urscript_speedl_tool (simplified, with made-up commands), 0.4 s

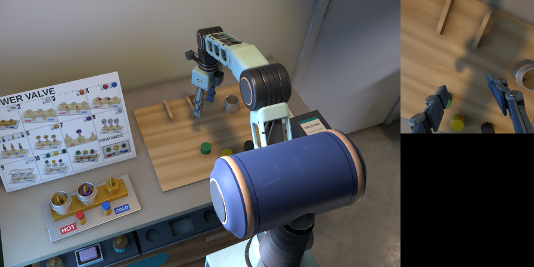R 66 1058 940, -1 100 0, 52 1 86, 68. Base. Camera 1193, 4 79 61, 100 -5 0

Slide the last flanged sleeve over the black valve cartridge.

speedl(in_tool([-0.073, 0.228, 0.026, 0.00, 0.00, 0.00]), a=5)
rq_move(129)
set_base([0.000, 0.000, 0.000])
